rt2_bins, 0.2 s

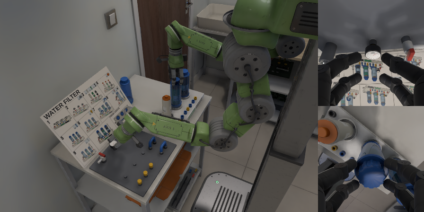R 432 -93 211, 0 0 -100, 62 -78 0, 39, tips 19 -28 146, 18 27 146, -18 27 147, -18 -27 147. L 527 288 106, 56 -10 -82, 18 98 0, 28, tips 18 22 147, 18 -22 147, -18 -22 147, -18 22 147. Base. Camera -12 793 912, 40 -64 -66, -87 -49 -5

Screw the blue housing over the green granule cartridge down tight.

0 128 128 128 128 128 128 192 128 130 128 128 126 128 128 126 128 128 130 128 128 128 128 128 128 128 197 128 128 128 128 128 128 128 128 128 128 128 128 128 128 128
